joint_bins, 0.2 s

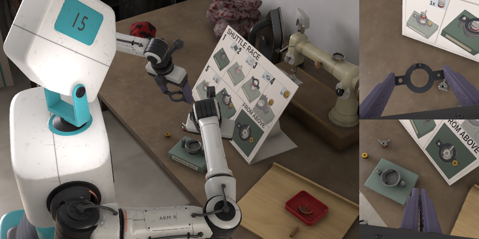R joints 78 5 -73 91 -114 78 23, 481 147 130, 27 44 -86, 86 -51 1, 4. L joints 94 81 -92 122 67 -88 -98, 441 436 111, 32 28 -90, 65 -76 0, 96. Torso joints 269. Camera 71 -966 1189, 20 75 -63, 97 -26 0

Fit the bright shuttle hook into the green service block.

128 116 128 114 138 122 100 0 128 128 128 128 128 128 128 171 128
